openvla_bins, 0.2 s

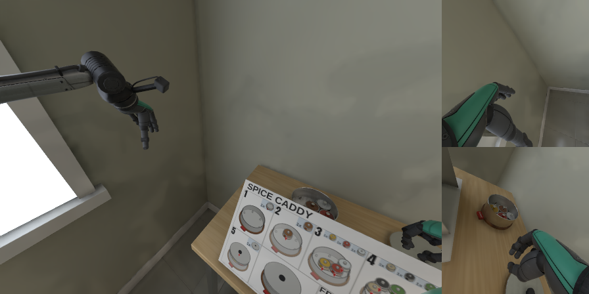R 549 290 413, 0 83 56, -25 -55 80, 13, tips 15 33 124, 24 61 125, 6 61 126, -10 41 66, -22 39 59. L -229 -35 480, 0 85 52, 15 52 -84, 96, tips 15 12 123, 21 -106 124, 4 -106 125, -13 -107 122, -28 -104 102. Base. Camera 1461, 0 -85 -53

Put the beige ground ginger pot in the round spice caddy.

137 154 104 129 129 128 34 128 128 128 128 128 128 128 128 128 128 128 128 128 128 128 128 128 128 128 128 128 255 128 128 128 128 128 128 128 128 128 128 128 128 128 128 128 128 128 128
